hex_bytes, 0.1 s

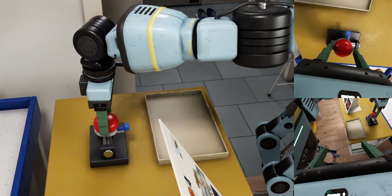R 179 294 1051, 9 65 -75, -99 -2 -13, 110. L -104 541 633, 0 100 0, 1 0 -100, 67. Base. Camera 1488, -1 61 79, 100 1 0

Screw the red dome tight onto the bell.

8008008008008008000007FF8028078027FC7AD577800800800
